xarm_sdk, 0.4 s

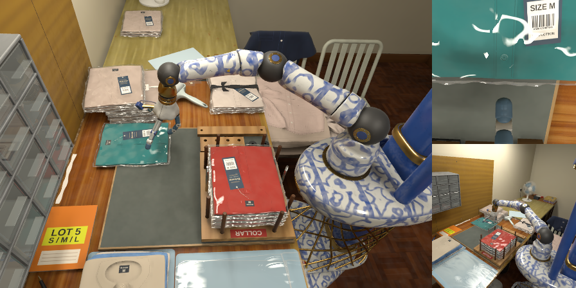R 675 -215 80, 14 0 -99, -50 -87 -7, 142, tips 0 -112 126, 96 56 128, -17 9 147. Base. Camera 609 549 856, -12 -66 -74, -99 11 5
arm.set_servo_cartesian([674.6, -215.3, 79.8, -176.1, -7.1, -30.2])
arm.set_gripper_position(850)
arm.move_thumb(0.0, -111.5, 126.1)
arm.move_index(96.4, 55.5, 127.8)
arm.move_middle(-16.5, 9.4, 147.3)
base.move(0.0, 0.0, 0.0)

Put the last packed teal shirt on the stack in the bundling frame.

arm.set_servo_cartesian([672.6, -217.0, 73.1, -174.9, -6.3, -29.6])
arm.move_thumb(0.0, -111.7, 126.0)
arm.move_index(96.7, 55.8, 126.9)
arm.move_middle(-13.2, 8.1, 146.4)
